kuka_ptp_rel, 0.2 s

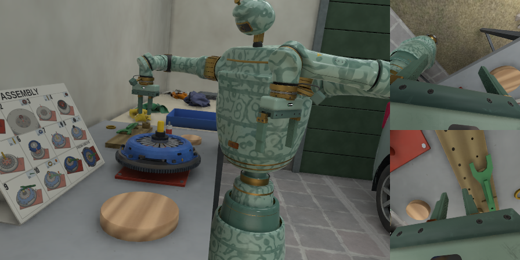R joints 105 83 -97 129 125 -108 45, 359 -369 135, 0 1 -100, 60 -80 -1, 31. L joints 116 82 -99 124 136 -117 -7, 373 364 190, 1 1 -100, 100 3 1, 110. Torso joints 287. Base. Camera 996 839 386, -59 -77 -23, -80 59 9

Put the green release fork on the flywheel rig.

R: PTP_REL {A1 -2.43, A2 5.34, A3 0.46, A4 -4.46, A5 -2.66, A6 2.27, A7 -14.68}
